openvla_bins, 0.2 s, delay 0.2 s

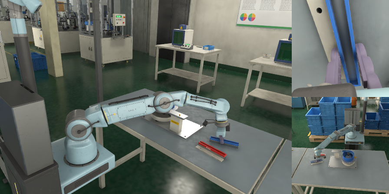R 425 236 1159, 15 95 29, -40 33 -86, 22. Base. Camera 661, 4 -93 -38

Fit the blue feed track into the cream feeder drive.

128 121 125 128 127 128 0 128 128 128
